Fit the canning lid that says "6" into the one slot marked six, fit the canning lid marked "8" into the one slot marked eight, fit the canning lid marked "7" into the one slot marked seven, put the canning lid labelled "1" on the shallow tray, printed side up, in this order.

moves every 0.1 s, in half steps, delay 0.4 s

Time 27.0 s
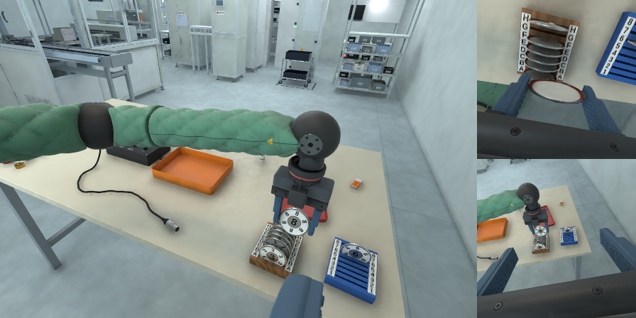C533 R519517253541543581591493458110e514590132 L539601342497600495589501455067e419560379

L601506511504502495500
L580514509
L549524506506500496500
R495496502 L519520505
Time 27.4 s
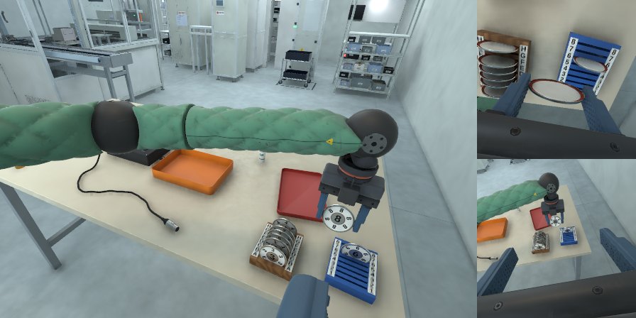C533 R519517253541543581591493458110e514590133 L564602345498600497588501453067e438553362

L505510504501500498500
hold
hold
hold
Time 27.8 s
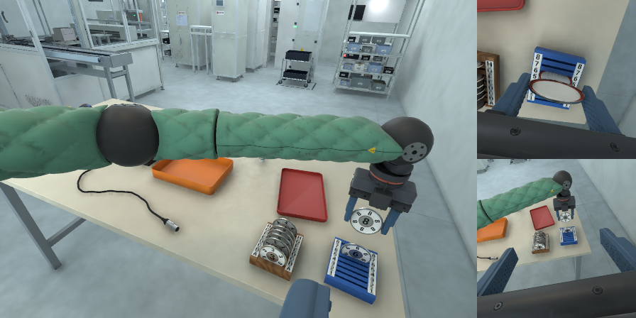C533 R519517253541543581591493458110e514590133 L577606346499600500588501453067e449550348

L496498499508500495500
L497502501517500489500
L499512502522500487500
L499524502521500489500e501524487
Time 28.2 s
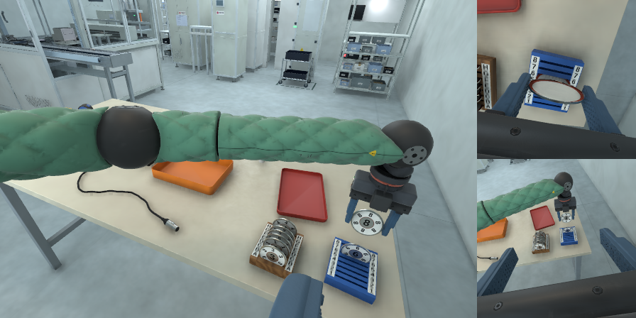C533 R519517253541543581591493458110e514590133 L577606346500600499588500453067e449550347

L497536501514500492500
L496546500
L498544499
L496534499
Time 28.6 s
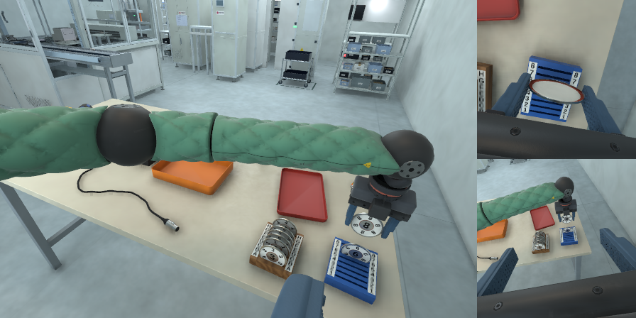C533 R519517253541543581591493458110e514590133 L577610346507599514588500453067e446552351

L496516499
L496502500
L496496500
hold
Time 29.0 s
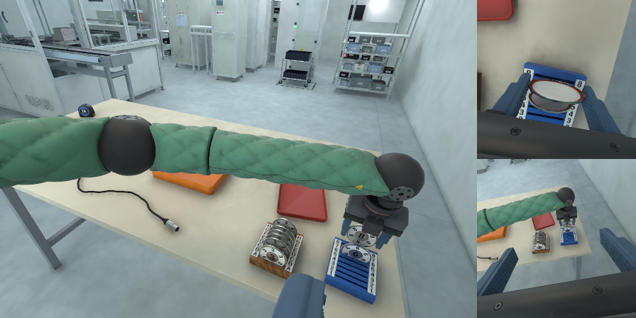C533 R519517253541543581591493458110e514590133 L578619346509598516588500453067e446557350

hold
hold
L496498500
L496500500
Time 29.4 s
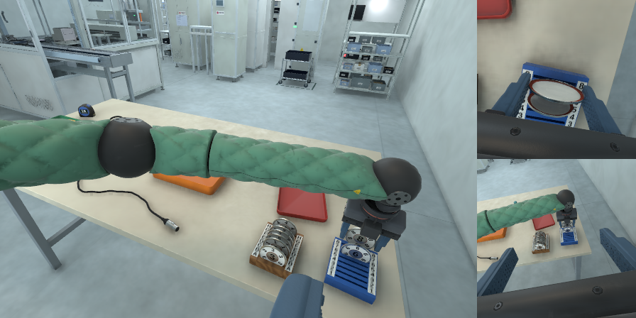C533 R519517253541543581591493458110e514590133 L577620346509598516588500453067e446557350

L496504500
L497506501497502501500
L497506501495502502500
L496506499495500502500
L496506500495500502500
L497506501497500501500
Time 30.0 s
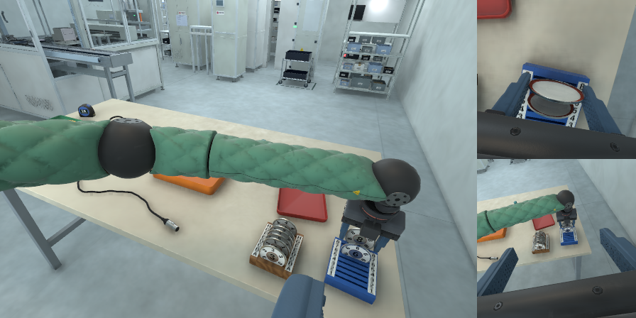C533 R519517253541543581591493458110e514590133 L577621346509598516588500453067e446558350

L496506500
L496506500500500500500
L496506500
L497506501497500501500
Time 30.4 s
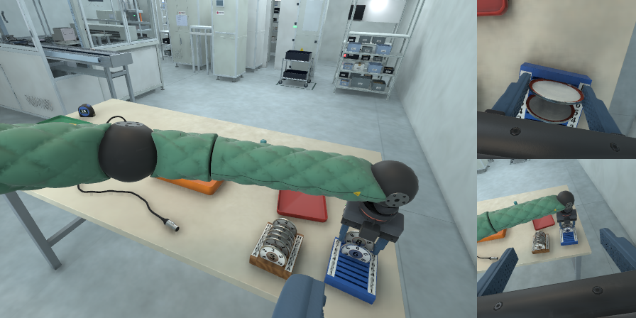C533 R519517253541543581591493458110e514590133 L577624346507599512588500452068e447559348

L497504501
L496496500500500500500
hold
hold
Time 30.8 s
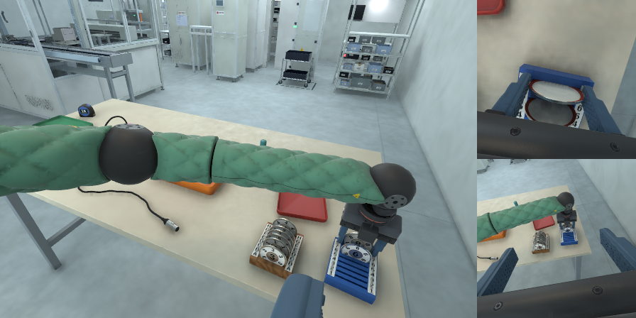C533 R519517253541543581591493458110e514590133 L577626346506599512588500452067e447560347

L496496499
hold
hold
L496496499500500500512
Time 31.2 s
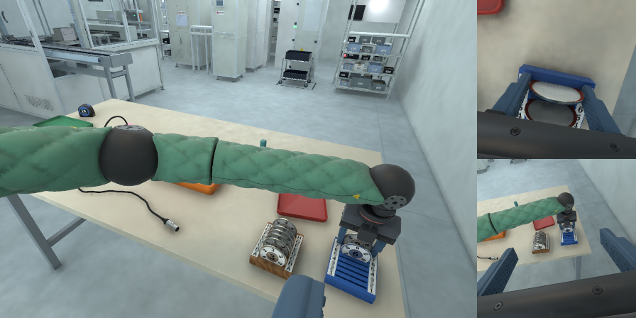C533 R519517253541543581591493458110e514590133 L577626347506599512588500452067e447560348

hold
hold
hold
hold
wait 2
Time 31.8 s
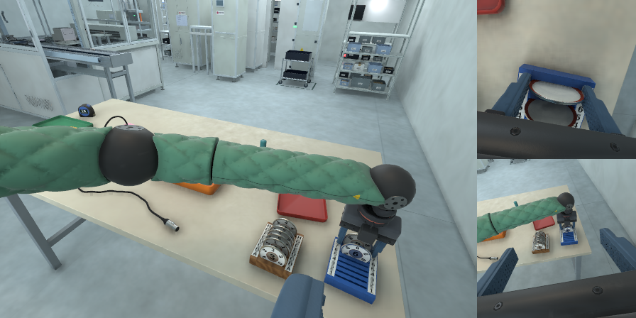C533 R519517253541543581591493458110e514590133 L577626346506599512588501452078e447560347

hold
hold
L496494500
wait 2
L496494500
L496474500
L496450500
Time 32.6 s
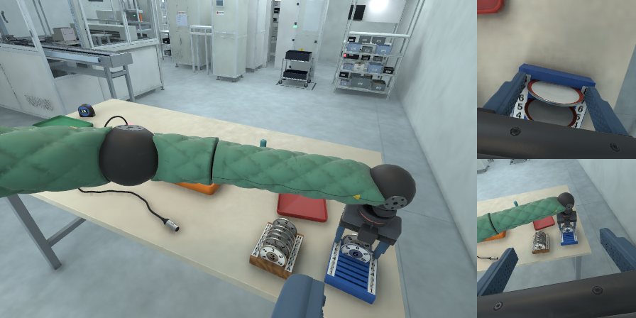C533 R519517253541543581591493458110e514590133 L577626346506599512588501452079e447560348

L487424501498500499500
L471416502
L433436506495498502500
L396466509490498505500
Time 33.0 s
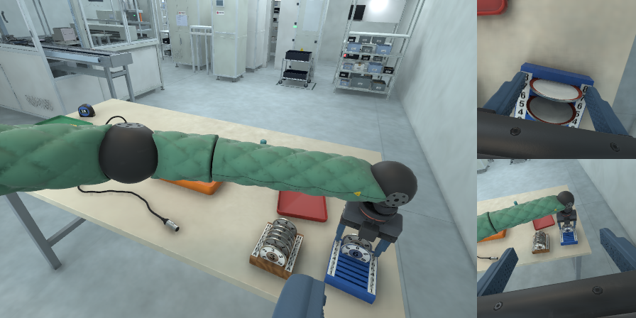C533 R519517253541543581591493458110e514590133 L577621346506599512588501452079e447557349

L375488514487498506500
L368496514486498508500e416538579
L369502512486498508500e418538569
L374506509488498508500e417538560
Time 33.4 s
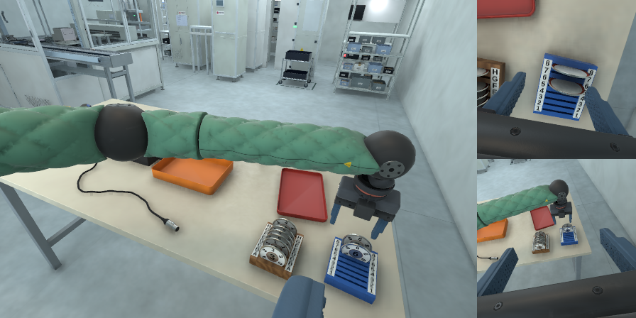C533 R519517253540542581591493458110e514590133 L564608347505600508588500453079e435555365

L405514506491498507500
L444524502
L472520500497500503500
R498498499
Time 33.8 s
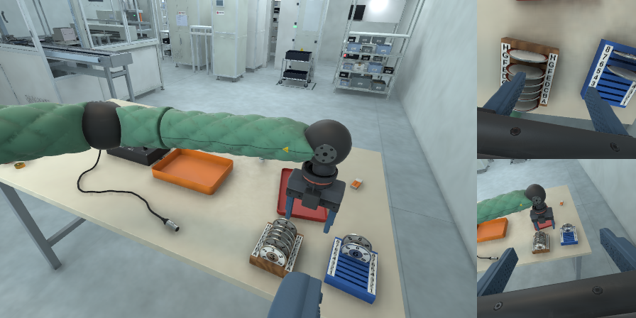C533 R519517253541543581591493458110e514590133 L537608350501600500589499454079e414561383

hold
L496496500
R496496500 L496498500
L496514500503498499500
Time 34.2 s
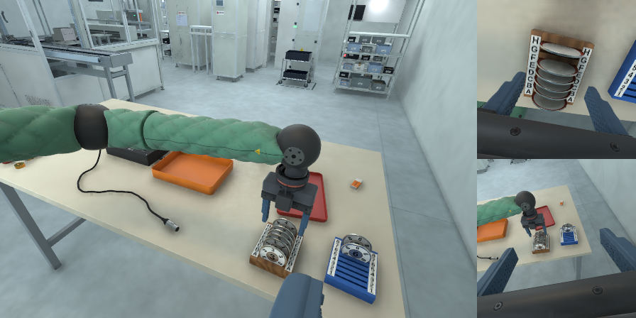C533 R519517253540543581591493458110e514591132 L530612350499600497589500455079e409564386

L496532499505498498500
L495546496508500497500
L496552494508500495500
L497544497
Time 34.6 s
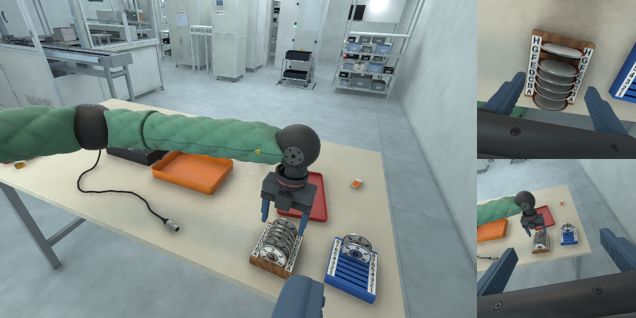C533 R519517253541543581591493458110e514591132 L529613350499600498589500455079e408565386

L498526499
L497510501
L496502500
hold
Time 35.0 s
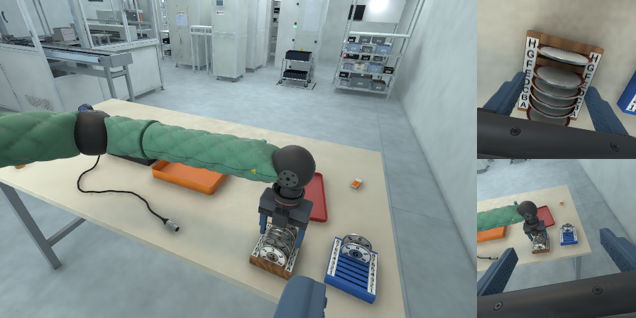C533 R519517253541543581591493458110e514591132 L529624349501600503590500455079e407569386

hold
hold
hold
L498498499
hold
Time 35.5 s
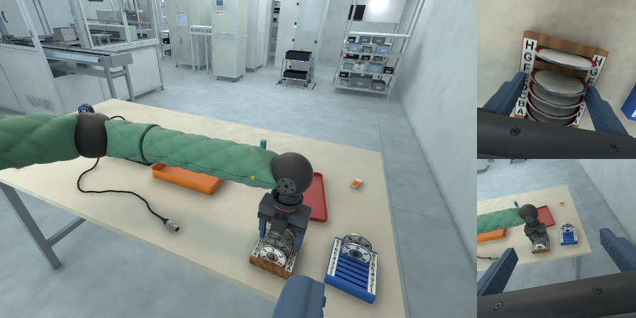C533 R519517253541543581591493458110e514591132 L529626349501600503590500455079e407570386

hold
hold
L497496501500500500483
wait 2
L498498499
L498490499
L498474499
L497448501
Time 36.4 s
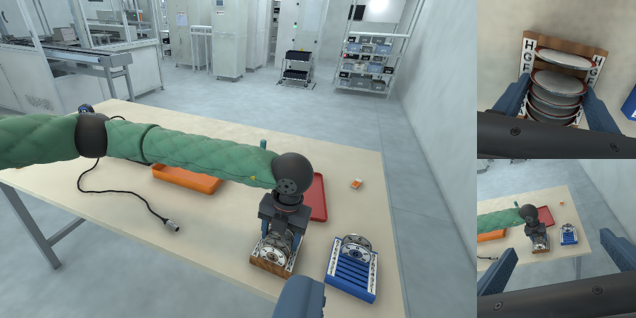C533 R519517253541543581591493458110e514591132 L529626349501600503590500455068e407570385

L496426500
L505410498
L520406497
L552422492500502500500
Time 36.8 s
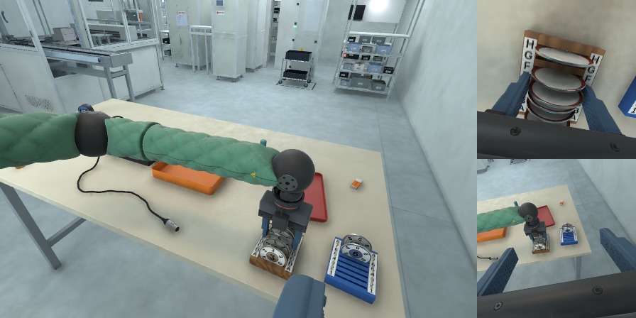C533 R519517253541543581591493458110e514591132 L529621349501600503590500455068e408567386

L589456487
L611488485500502500500
L622494485
L617500485501502498500
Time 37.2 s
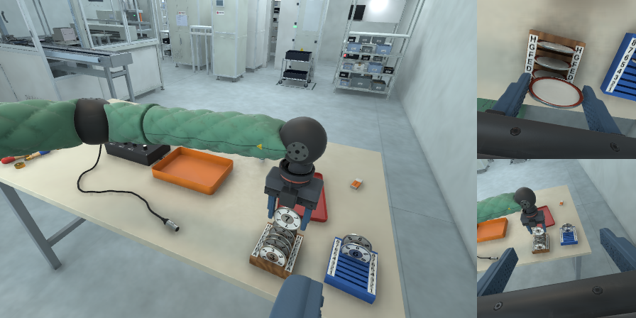C533 R519517253541543581591493458110e514591132 L535602348501600503589500455068e414558384

L611504485
L588514489501502498500
L557522492
R495496502 L527522497
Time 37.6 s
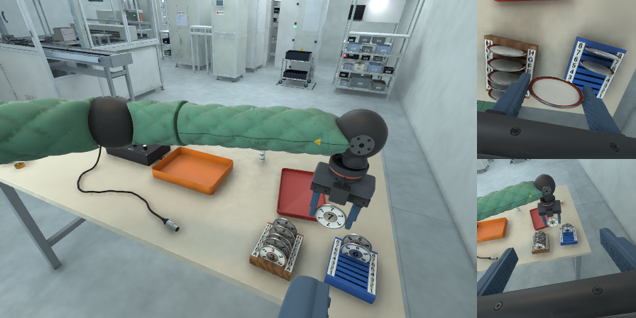C533 R520518253541543581591493458110e514590133 L561601345500600502589501454068e435552366

hold
L497500503
hold
L498498499
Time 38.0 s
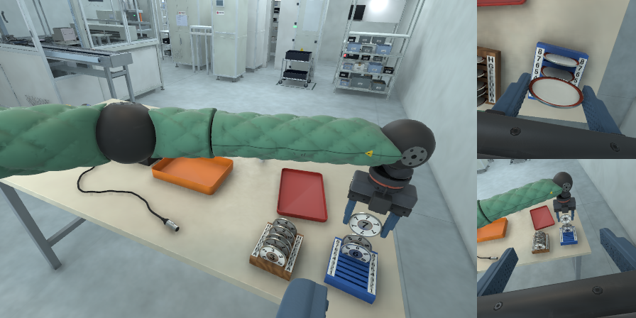C533 R519517253541543581591493458110e514590133 L575606343500600502588501453068e447550350

hold
hold
R496496500 L496510500
L496528500
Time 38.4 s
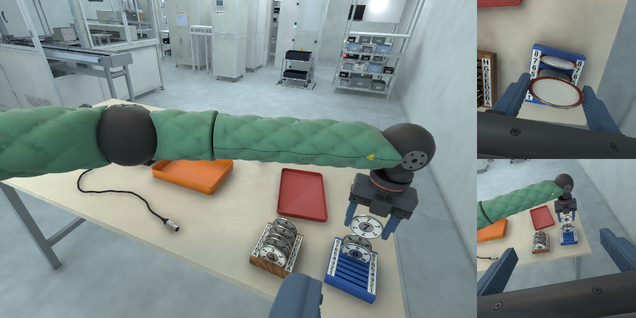C533 R519517253541543581591493458110e514590133 L576606343501600502588500453068e448550350

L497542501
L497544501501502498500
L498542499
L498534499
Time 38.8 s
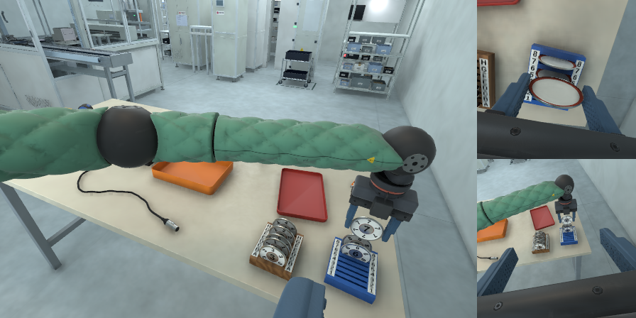C533 R519517253541543581591493458110e514590133 L576610343500600502588501453068e448552349

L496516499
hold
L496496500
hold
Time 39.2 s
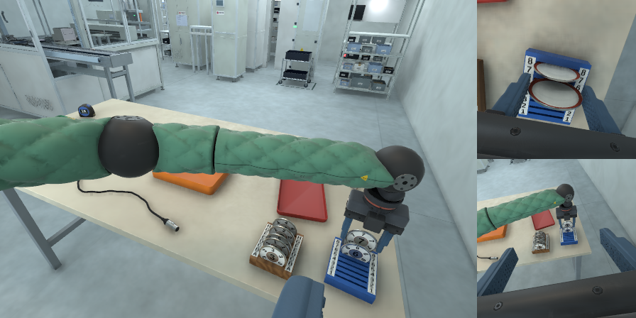C533 R519517253541543581591493458110e514590133 L576619343501600502588500452068e448556347

hold
L497498503498500499500
L496498505
L496500505
L497502501
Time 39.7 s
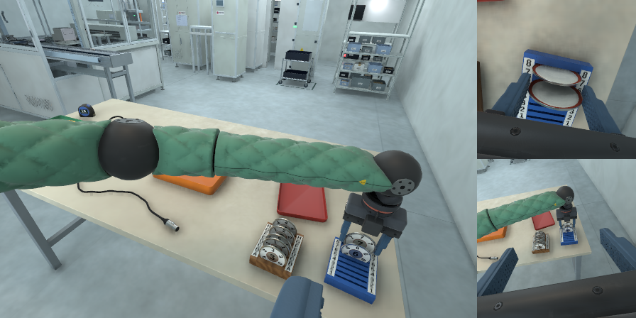C533 R519517253541543581591493458110e514590133 L576620343501600502588500452068e448556347

L496506499503500499500
L496508499
L496508500
L496508500501500498500
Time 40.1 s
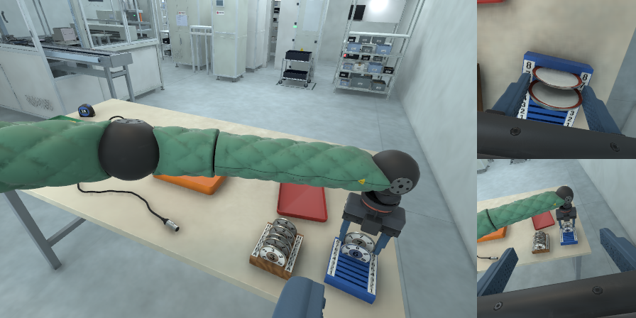C533 R519517253541543581591493458110e514590133 L576621344501600501588500452068e448557347

L494496500500500500500
L496494500
R497498501
L496496499
